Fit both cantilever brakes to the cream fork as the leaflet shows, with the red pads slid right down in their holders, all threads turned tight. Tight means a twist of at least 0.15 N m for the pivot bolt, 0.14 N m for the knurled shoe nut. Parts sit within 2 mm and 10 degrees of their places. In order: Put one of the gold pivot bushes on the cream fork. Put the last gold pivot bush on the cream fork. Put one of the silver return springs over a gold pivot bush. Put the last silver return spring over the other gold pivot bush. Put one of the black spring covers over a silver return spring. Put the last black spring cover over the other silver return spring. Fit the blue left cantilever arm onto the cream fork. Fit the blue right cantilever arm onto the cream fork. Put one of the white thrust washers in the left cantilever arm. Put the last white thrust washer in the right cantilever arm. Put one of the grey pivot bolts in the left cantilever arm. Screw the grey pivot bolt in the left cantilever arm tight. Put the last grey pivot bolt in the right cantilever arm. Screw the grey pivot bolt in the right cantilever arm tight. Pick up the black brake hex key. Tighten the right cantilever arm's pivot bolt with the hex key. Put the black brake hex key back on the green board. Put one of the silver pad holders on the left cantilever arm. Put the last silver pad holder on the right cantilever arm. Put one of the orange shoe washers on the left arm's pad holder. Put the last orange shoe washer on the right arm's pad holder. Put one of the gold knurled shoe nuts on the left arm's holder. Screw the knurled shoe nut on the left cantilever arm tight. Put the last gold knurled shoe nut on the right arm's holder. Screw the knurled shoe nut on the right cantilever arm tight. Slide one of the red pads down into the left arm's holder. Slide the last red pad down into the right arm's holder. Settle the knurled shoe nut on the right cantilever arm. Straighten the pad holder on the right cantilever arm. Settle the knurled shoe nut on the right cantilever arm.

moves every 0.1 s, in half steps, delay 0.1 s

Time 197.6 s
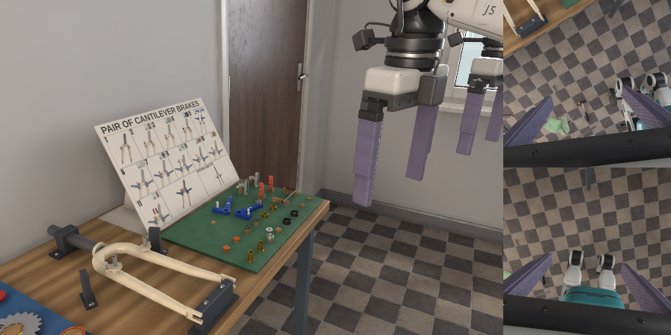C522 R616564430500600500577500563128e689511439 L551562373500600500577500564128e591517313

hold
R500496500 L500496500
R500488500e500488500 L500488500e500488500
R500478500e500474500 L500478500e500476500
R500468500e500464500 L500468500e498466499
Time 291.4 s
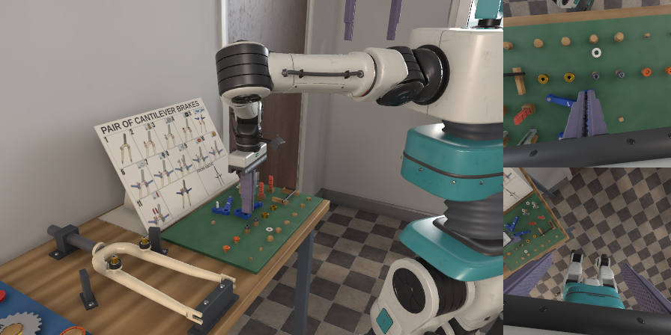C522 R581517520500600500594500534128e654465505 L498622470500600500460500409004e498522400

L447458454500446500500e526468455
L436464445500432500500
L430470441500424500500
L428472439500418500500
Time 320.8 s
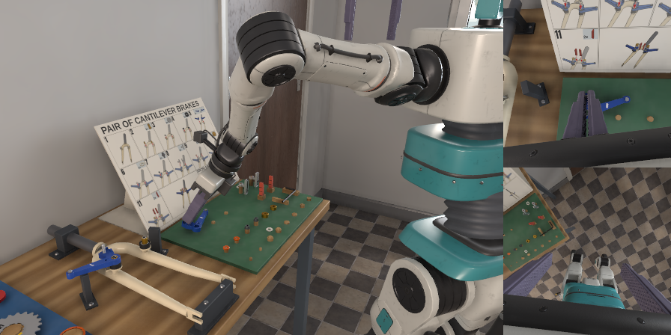C522 R581517520500600500594500534128e654464505 L461622455451585518535500594004e506514387

L500502500
L500506500
L500508500
L500508500
L500506500
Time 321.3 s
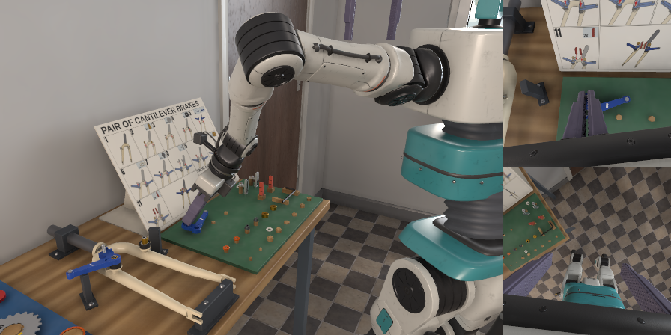C522 R581517520500600500594500534128e654464505 L461623455451585518535500594004e506515388

L502504501
L502502501
L500502500
L500504500
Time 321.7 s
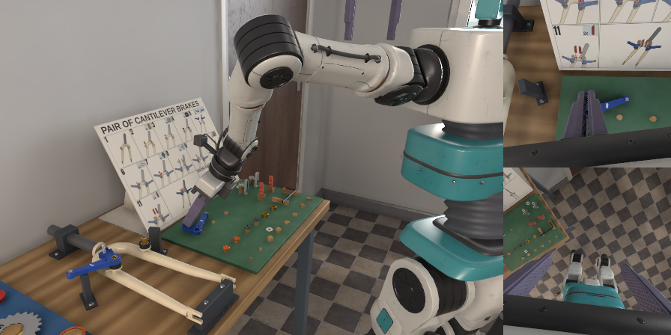C522 R581517520500600500594500534128e654464505 L461624455451585518535500594004e506515388

hold
L500506500
L500508500
hold
L501508498
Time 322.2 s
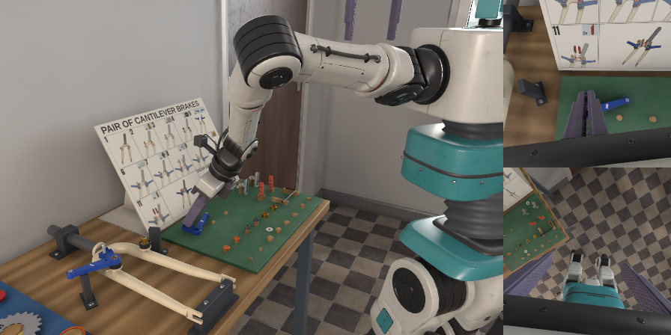C522 R581517520500600500594500534128e654464505 L461624455451585518535500594004e505516389

hold
L501510496
hold
L501500498
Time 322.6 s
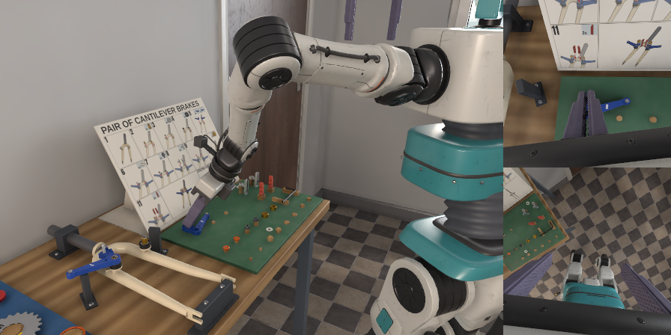C522 R582517520500600500594500534128e654464505 L461625455451585519535500594004e505516389

hold
hold
hold
hold
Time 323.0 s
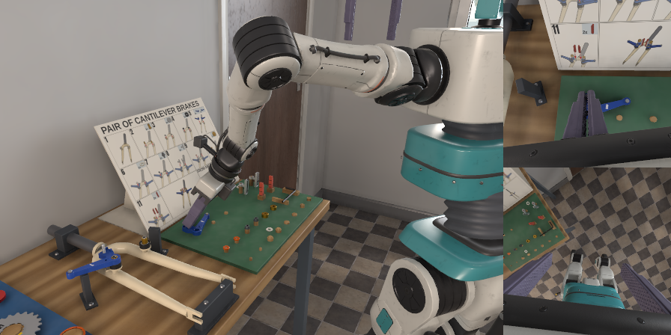C522 R581517520500600500594500534128e654464505 L461625455451585518535500594004e505516389

hold
L501500498500500500518
hold
hold
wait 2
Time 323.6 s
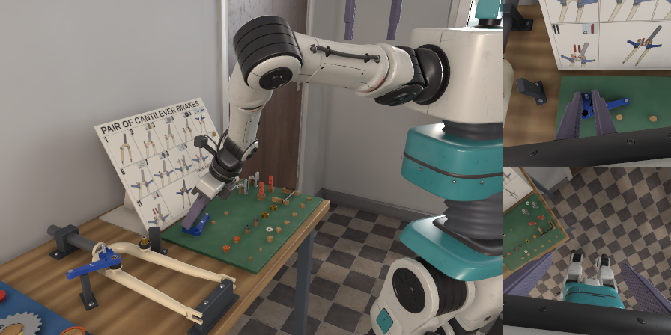C522 R581517520500600500594500534128e654464505 L461625455451585518535500594023e505516389

hold
L498496499497500498500
L498486499494504491500
L500482497489508482500
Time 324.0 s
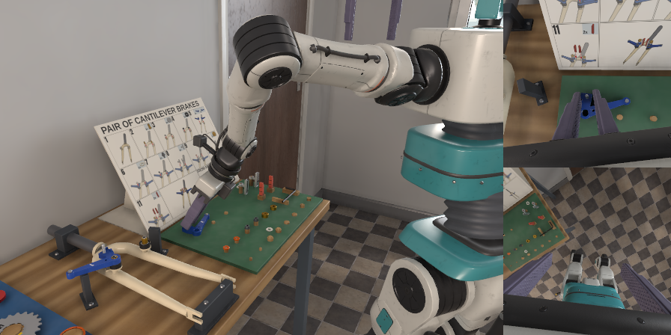C522 R581517520500600500594500534128e654464505 L461624455454587517536501593022e505514389

L501486498483512473500
L502490501481514466500e489502514
L500492503481516461500e483520520
L500492503482516460500
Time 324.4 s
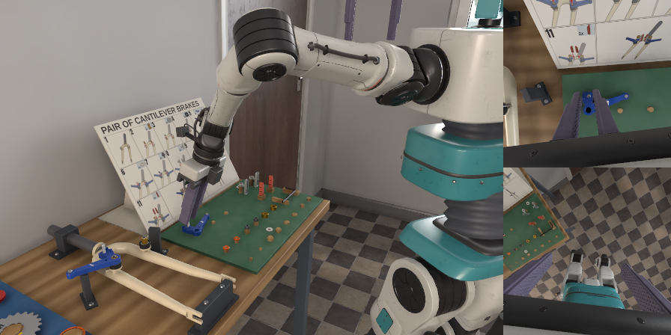C522 R581517520500600500594500534128e654464505 L461621454477597508546504589022e503514392

L500492503482516460500
L502494504488512469500
L503498502496506485500
hold
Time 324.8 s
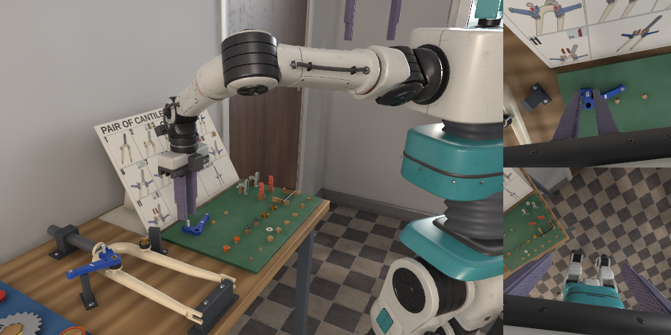C522 R581517520500600500594500534128e654464505 L461619455500600500554500584022e499520398

hold
L498500499499500502500
hold
hold
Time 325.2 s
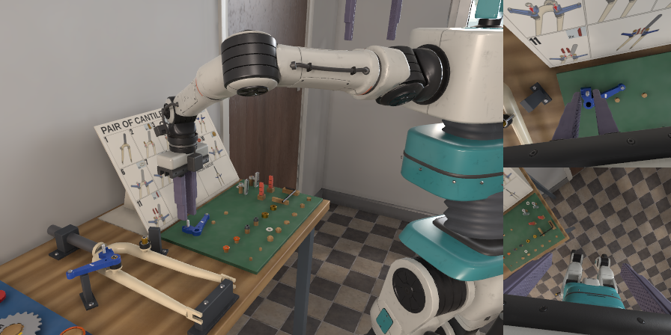C522 R581517520500600500594500534128e654464505 L461619455500600500554500584022e499520398

L501516498500506500500
L503532500500512500500
L501528498
L500516500
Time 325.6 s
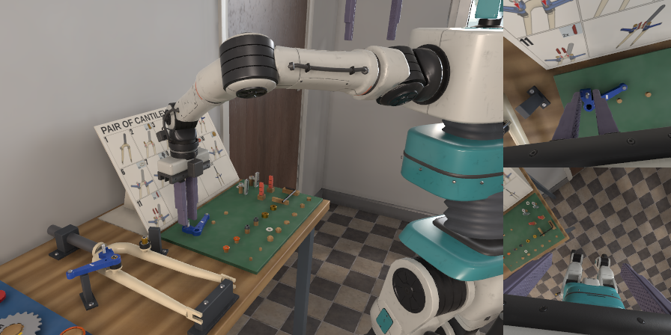C522 R581517520500600500594500534128e654464505 L461624454500600500558500581022e498522399

hold
L500502500
hold
hold
L500500500500502500478
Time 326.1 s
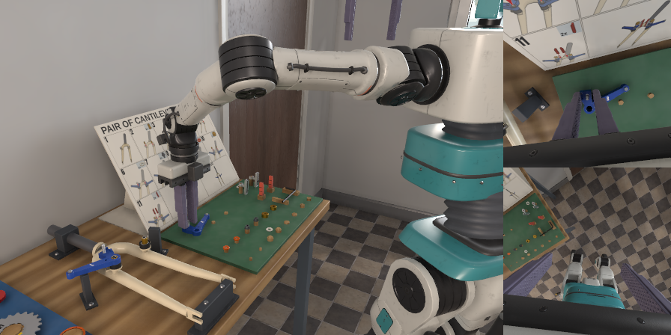C522 R581517520500600500594500534128e654464505 L461625454500600500558500581022e498522400

hold
hold
hold
hold
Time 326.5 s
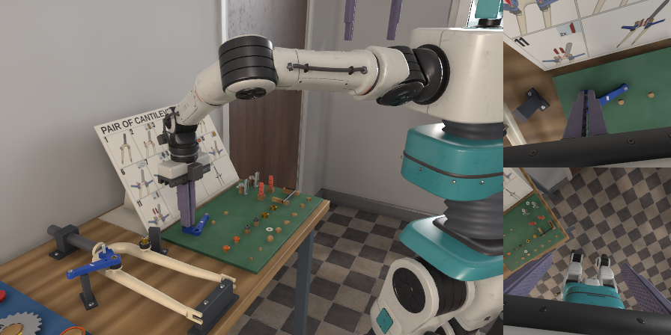C522 R581517520500600500594500534128e654464505 L461625454500600500559500581004e498522400

hold
L500496500
L498476496
L492454491500498500500
L474434471500496500500
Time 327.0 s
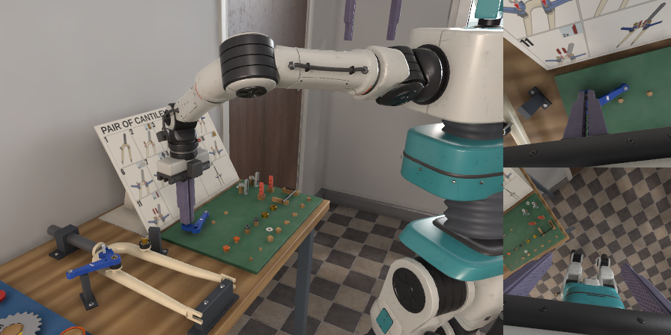C522 R581517520500600500594500534128e654464505 L460620454499600500559500581004e499520398

L454424448500494500500
L436432428501492498500
L427446417500492500500
L426466415500492500500
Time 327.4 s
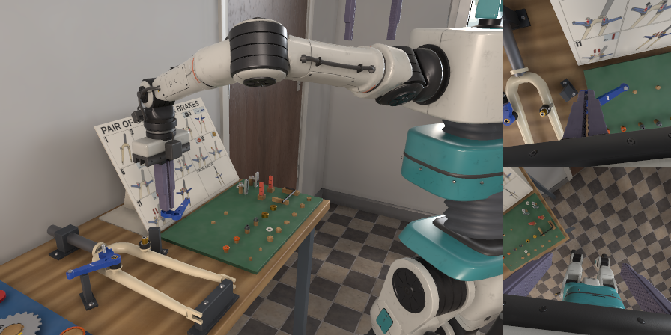C522 R581517520500600500594500534128e654464505 L449607441500600501555499584004e502516393

L429484421498492499500
L448504442497494500500
L468516466498496503500
L486514485
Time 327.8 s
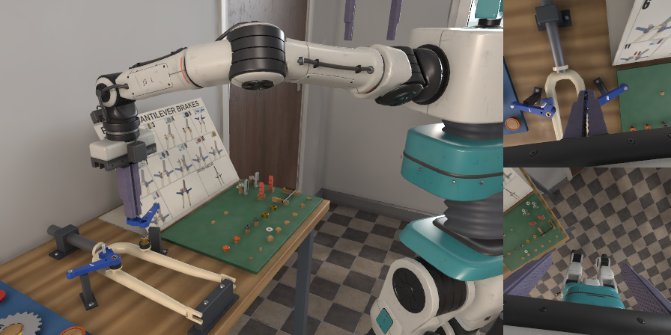C522 R581517520500600500594500534128e654464505 L436605426500600500550500586004e501518395

hold
L501500498500500500500
hold
hold
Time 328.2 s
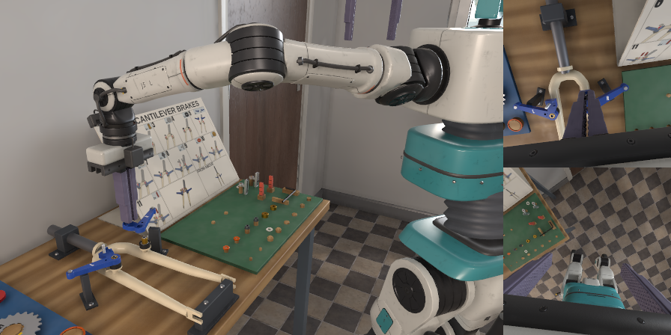C522 R581517520500600500594500534128e654464505 L435605425500600500550500587004e501518395

L502502497
L508502493
L510502490
L510504490
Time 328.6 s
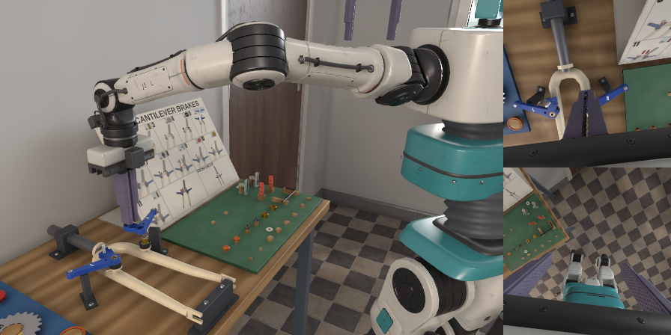C522 R581517520500600500594500534128e654464505 L437606424500600500550500587004e502517393

L509504492
L507504490
L505504494
L501504498
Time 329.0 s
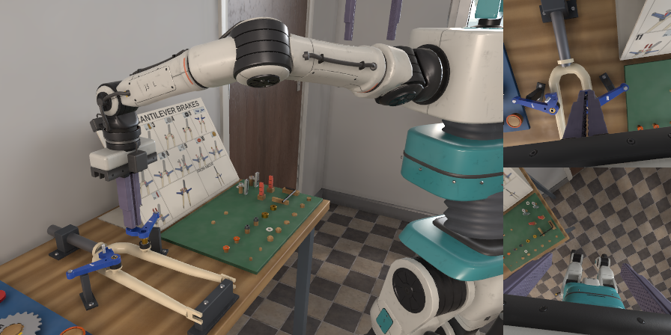C522 R581517520500600500594500534128e654464505 L438607422500600500550500587004e503516392

hold
L500502500
hold
hold
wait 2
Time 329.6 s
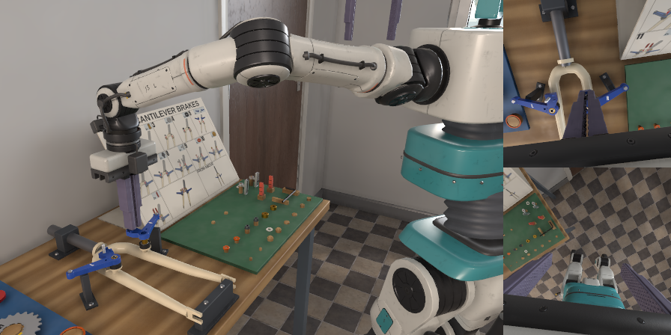C522 R581517520500600500594500534128e654464505 L438608422500600500550500587004e503516392

L502502501
hold
hold
L500500500
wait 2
L498500499
hold
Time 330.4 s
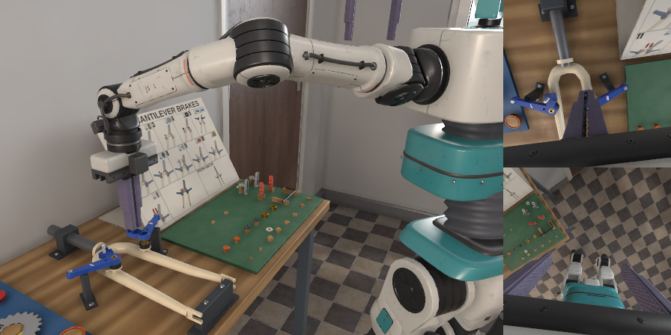C522 R581517520500600500594500534128e654464505 L438608422500600500550500587004e503516392

hold
L501502498
hold
L503500500
hold
L500502500
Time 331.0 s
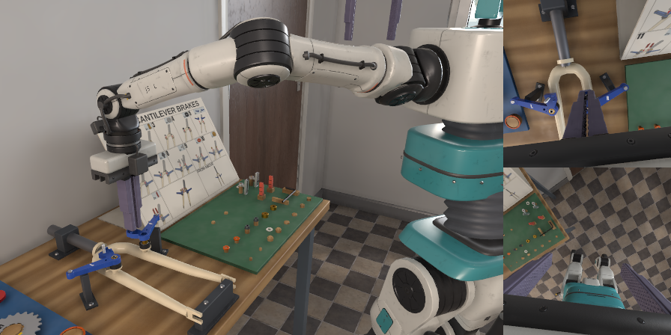C522 R581517520500600500594500534128e654464505 L438608422500600500550500587004e503516392

hold
hold
L500502500
hold
hold
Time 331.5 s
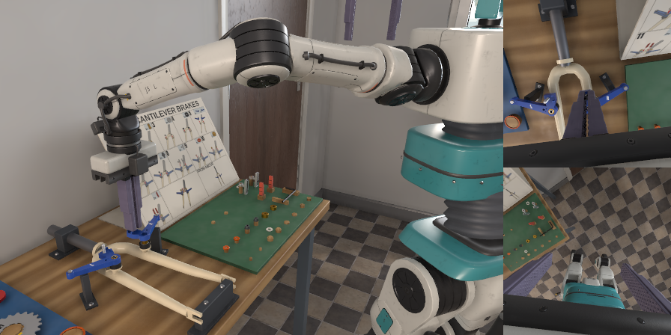C522 R581517520500600500594500534128e654464505 L438608422500600500550500587004e503516392

hold
hold
L500504500
L500508500
L500510500
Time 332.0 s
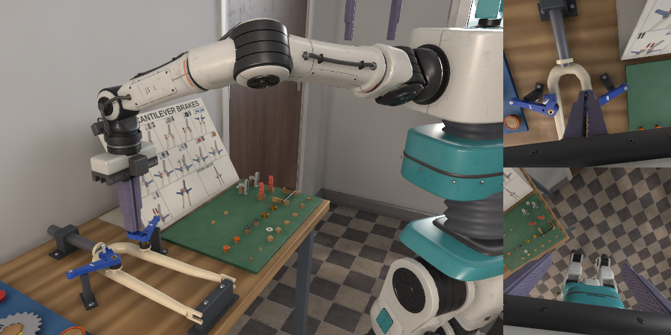C522 R581517520500600500594500534128e654464505 L438609422500600500550500587004e503516392

L500510500
hold
L501502498
hold
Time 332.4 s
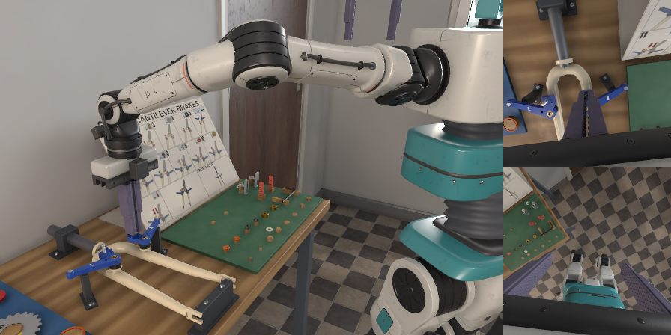C522 R581517520500600500594500534128e654464505 L438611422499600500550500587004e502517393

hold
L500502500500500500523
hold
hold
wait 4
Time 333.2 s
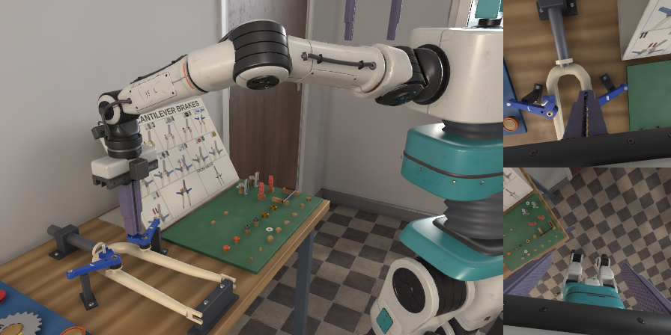C522 R581517520500600500594500534128e654464505 L438611422500600500550500587014e502517393

hold
L500490500
L500472500
L517468507500498500500e510494483
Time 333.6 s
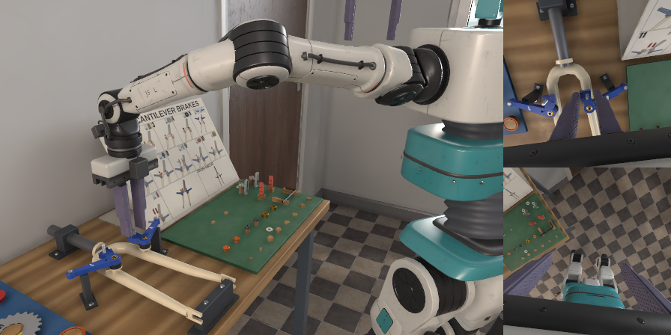C522 R581517520500600500594500534128e654464505 L438609422500600500550500587027e503516393

L543476519500496500500e519484474
L572490533500496500500
L598502545500494500500
L614514552501492498500
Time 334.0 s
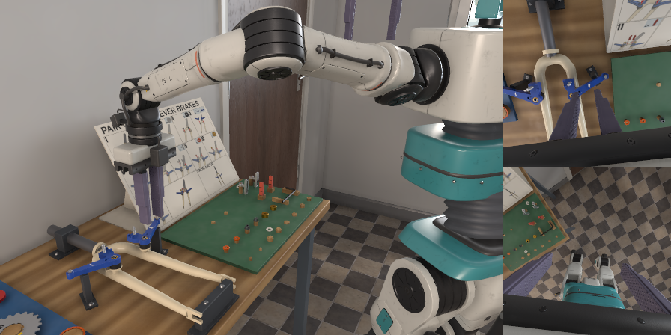C522 R581517520500600500594500534128e654464505 L450605427499600500548501588027e507512387

L618520555501492498500
L618526555500492497500
L618528555500492497500
L617532554501492498500
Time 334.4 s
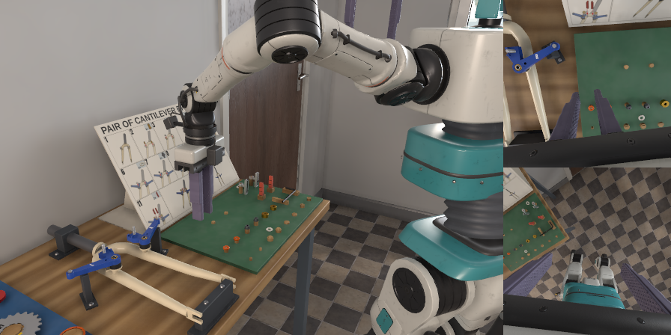C522 R581517520500600500594500534128e654464505 L479611441499600499541501591027e511505385

L615536553501492498500e484510515
L611540552501492498500e473526523
L605544550501492498500e465536531
L586542539501494498500
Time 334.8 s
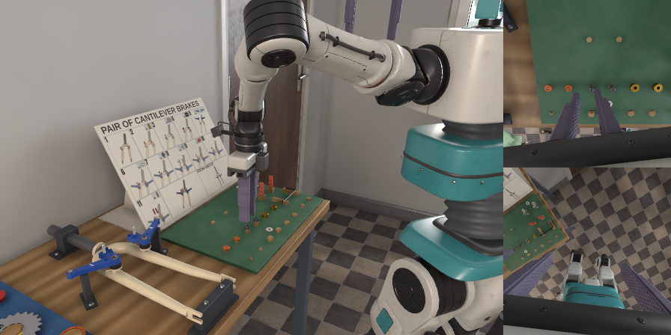C522 R581517520500600500594500534128e654465505 L501618451499600500537501593027e508508388

L554538525501496498500
L528526513
L509512504501498498500
hold
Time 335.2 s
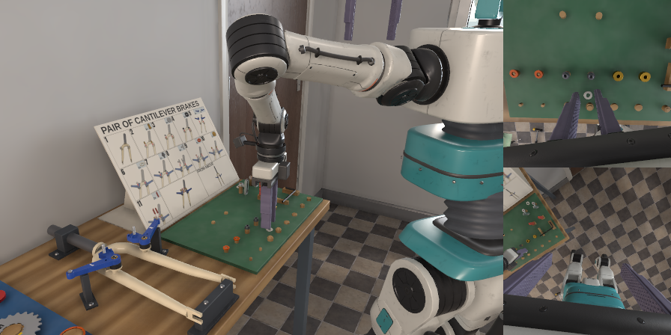C522 R581517520500600500594500534128e654464505 L512625456500600500534500594027e502515395

hold
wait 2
L500500500
L500504500
L502510501
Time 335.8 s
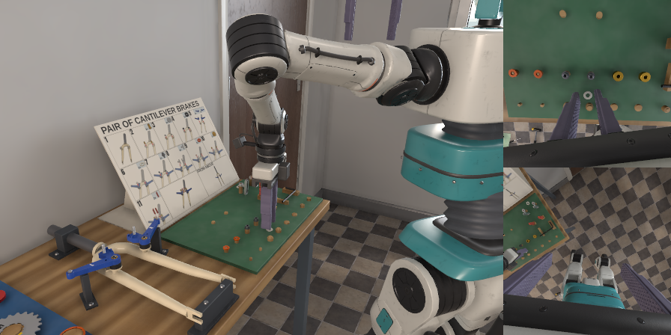C522 R581517520500600500594500534128e654464505 L512625456500600500534500594027e502515395

L502512501
L500510500
L500510500
L500510500
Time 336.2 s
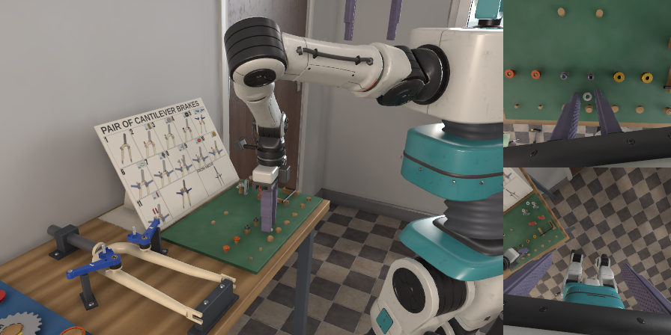C522 R581517520500600500594500534128e654464505 L512628456500600500534500594027e501516396

L500506500
L500504500
hold
L501502498
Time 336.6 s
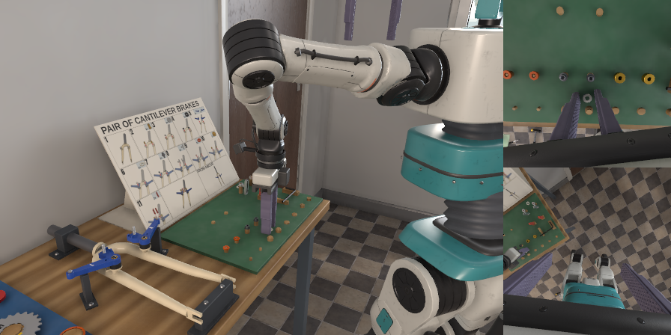C522 R581517520500600500594500534128e654464505 L512629456500600500534500594027e500517396

hold
hold
L500502500500500500473
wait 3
L502502501500500500500
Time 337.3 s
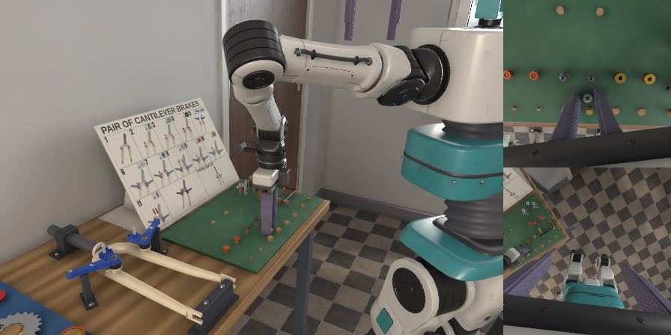C522 R581517520500600500594500534128e654464505 L512629456500600500534500594016e500517396

hold
L497492498
L488472493
L464454478500502500500
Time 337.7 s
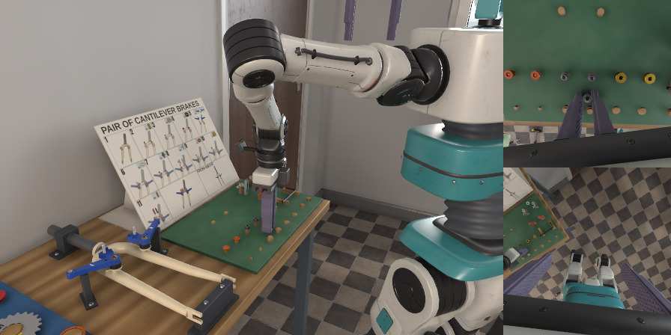C522 R581517520500600500594500534128e654464505 L511628455500600500534500594016e501517396

L435448457500504500500
L411450442500506500500e550450450
L400456436500506500500
L397462431500506500500
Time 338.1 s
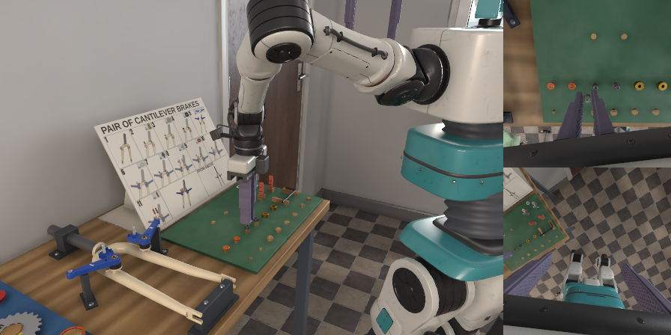C522 R581517520500600500594500534128e654464505 L493616443500600500537500593016e511504385

L394466432500508500500
L394470432499508502500
L393474429497508500500
L393476429499508502500e494522495
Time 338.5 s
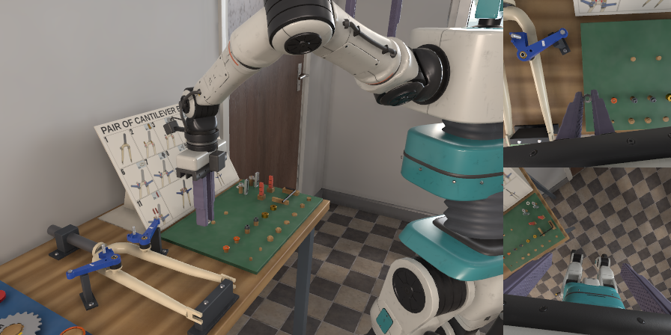C522 R581517520500600500594500534128e654464505 L472609430500600500541499591016e515503382

L392480430499508502500
L391484429499508502500
L389488428499506502500
L398496432498506503500
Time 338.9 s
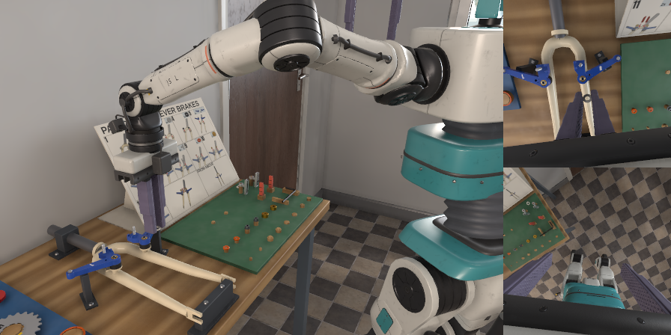C522 R581517520500600500594500534128e654464505 L445605412501600501547499588016e509511385

L413504443498506503500
L438514459
L468526479
L489524492497502500500
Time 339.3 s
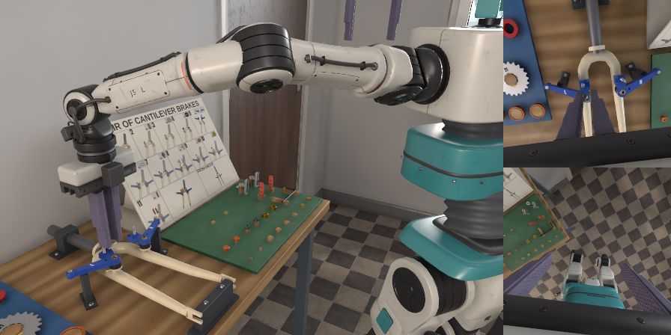C522 R581517520500600500594500534128e654464505 L432607403500600501549499587016e504518391

L497512498
hold
hold
hold
L503502500
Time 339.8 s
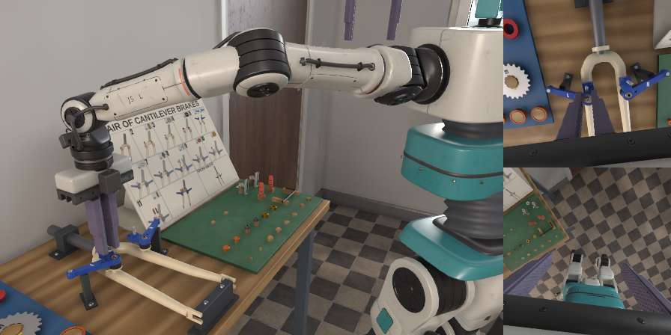C522 R581517520500600500594500534128e654464505 L431609403500600500550500587016e502520393

L507506498
L508508496
L506506495
L508506496
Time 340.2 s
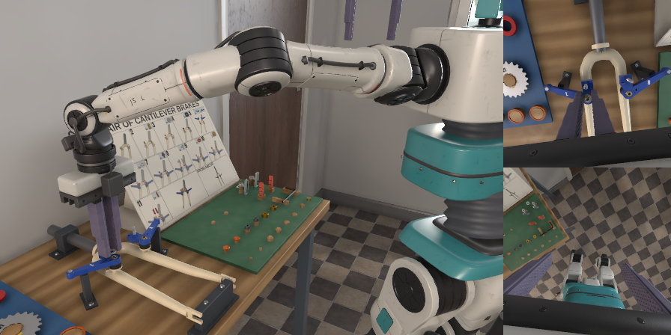C522 R581517520500600500594500534128e654464505 L433610402500600500550500587016e503519392

L508506496
L504504498
L500504500
L500504500
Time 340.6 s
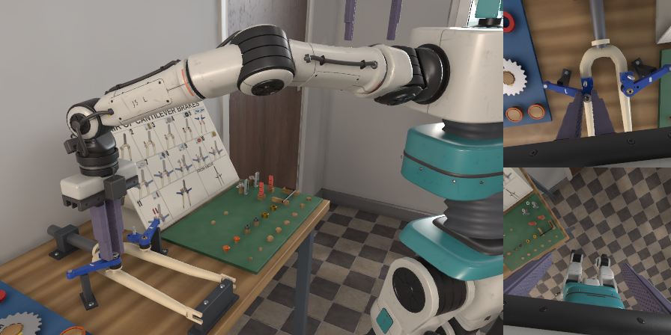C522 R581517520500600500594500534128e654464505 L434612401500600500550500587016e503519391

L500504500
L500504500
hold
L500502500
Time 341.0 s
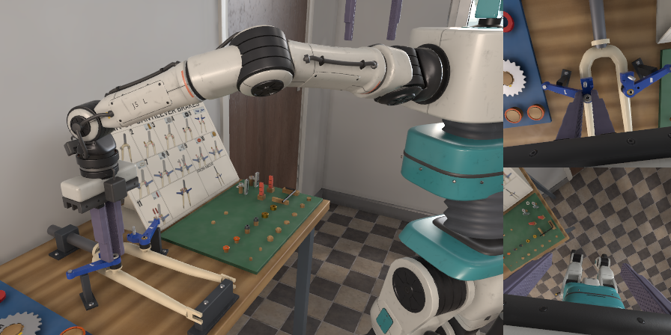C522 R581517520500600500594500534128e654464505 L434612402500600500550500587016e503519391

hold
hold
L500502500500500500511
hold
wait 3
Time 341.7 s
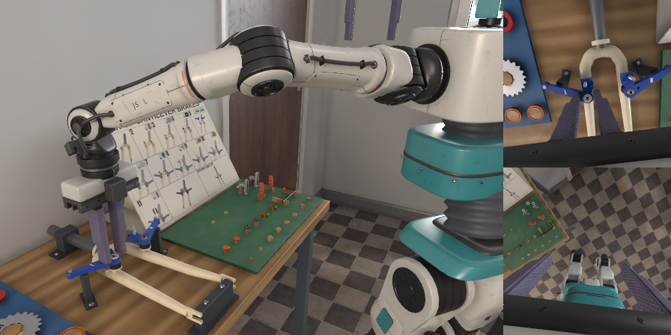C522 R581517520500600500594500534128e654464505 L434612401500600500550500587027e503519391

hold
L500492500
L500474500
L504464508
L512466524500502500500
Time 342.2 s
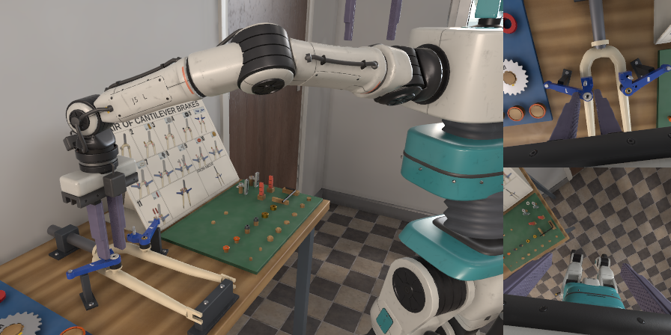C522 R581517520500600500594500534128e654464505 L434608402500600500550500587027e504517390

L525476551500504500500
L539486581500506500500
L548494600500508500500
L554500609500508500500
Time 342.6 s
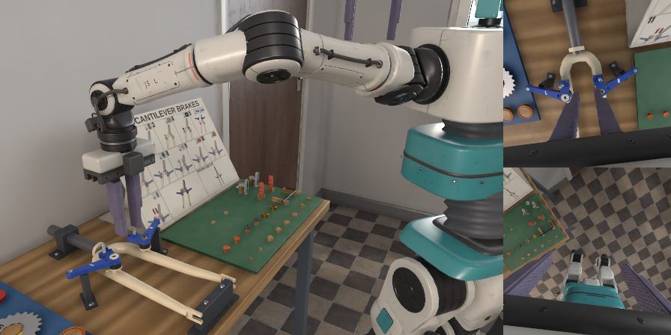C522 R581517520500600500594500534128e654464505 L442604419500600500554501584027e506513388

L554504612500508500500
L553508614501510498500
L556510613501510498500
L556510613501510498500
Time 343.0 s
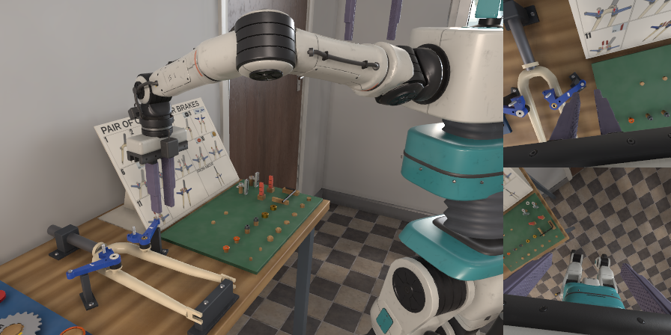C522 R581517520500600500594500534128e654464505 L454605444500600499560501580027e503514392

L554510612503510500500
L554512612503510500500
L554514612500512500500
L554516612500512500500
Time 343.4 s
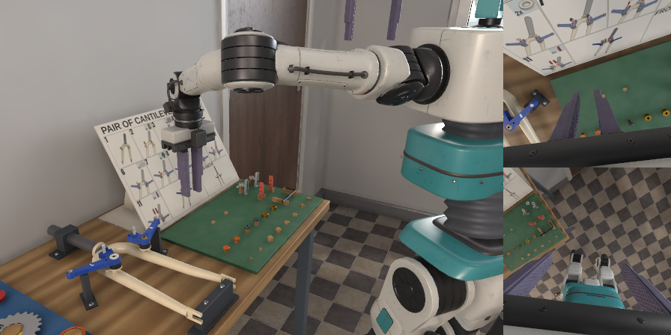C522 R581517520500600500594500534128e654464505 L466608469499600500566501575027e497523402

L554516612501510498500
L552516611501510498500
L552520611500510500500
L554522612502508501500
